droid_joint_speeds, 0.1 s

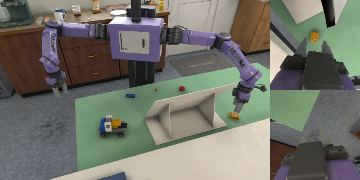R joints 119 62 56 98 -48 -96 -8, 514 -341 154, 0 0 -100, 93 -37 0, 41. L joints 114 102 61 89 -62 -103 -74, 364 629 81, -1 -1 -100, -100 9 1, 53. Torso joints 653. Base. Camera 1196 265 787, -76 -20 -62, -22 97 -3

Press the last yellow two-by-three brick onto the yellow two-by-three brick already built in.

[-0.01, -0.01, 0.00, -0.01, 0.00, 0.00, 0.00, 0.57, -0.04, -0.08, -0.11, -0.07, -0.01, 0.14, -0.07, 0.46, 0.000, 0.000, 0.000, 0.00]
